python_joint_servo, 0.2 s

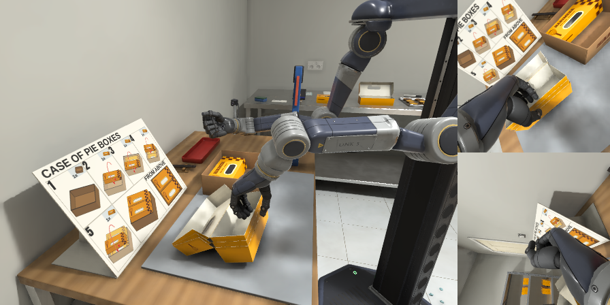R joints 41 24 -7 56 118 -59 8, 605 -362 268, 49 71 50, 87 -44 -23, 0, tips 35 65 102, 20 42 64, 6 40 64, -10 37 59, -22 37 55. L joints -8 56 -23 36 39 -68 -36, 622 -18 111, -13 8 -99, -56 81 14, 22, tips 15 -28 124, 21 -65 125, 4 -65 125, -13 -66 122, -27 -68 109. Torso joints 726. Base. Camera 918 470 514, -39 -84 -39, -90 43 -2
right.servo_j([0.717, 0.419, -0.126, 0.979, 2.053, -1.024, 0.140])
right.gripper.move(0.000)
right.move_thumb(0.035, 0.065, 0.102)
right.move_index(0.020, 0.042, 0.064)
right.move_middle(0.006, 0.040, 0.064)
right.move_ring(-0.010, 0.037, 0.059)
right.move_little(-0.022, 0.037, 0.055)
left.servo_j([-0.140, 0.980, -0.407, 0.630, 0.677, -1.185, -0.631])
left.gripper.move(0.022)
left.move_thumb(0.015, -0.028, 0.124)
left.move_index(0.021, -0.065, 0.125)
left.move_middle(0.004, -0.065, 0.125)
left.move_ring(-0.013, -0.066, 0.122)
left.move_little(-0.027, -0.068, 0.109)
torso.move(0.726)
base.move(0.000, 0.000, 0.000)

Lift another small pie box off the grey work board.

right.move_ring(-0.010, 0.037, 0.058)
left.gripper.move(0.014)
left.move_thumb(0.015, -0.032, 0.124)
left.move_index(0.021, -0.060, 0.125)
left.move_middle(0.004, -0.061, 0.125)
left.move_ring(-0.013, -0.061, 0.122)
left.move_little(-0.027, -0.063, 0.109)
